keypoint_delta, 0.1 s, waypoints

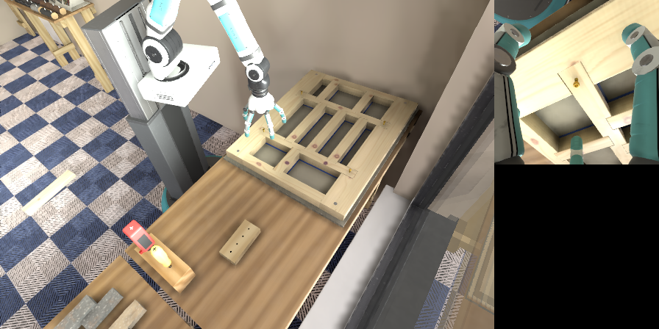R -24 801 873, 0 100 0, 85 0 -53, 154, tips 0 -84 147, 80 -26 148, 50 69 147, -50 69 147, -82 -26 147. Base. Camera 900, -9 77 63, 99 11 0

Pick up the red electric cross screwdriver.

R493454481519499487481499511t500511500i490503499m492489500r508489500l513504500 B500500500
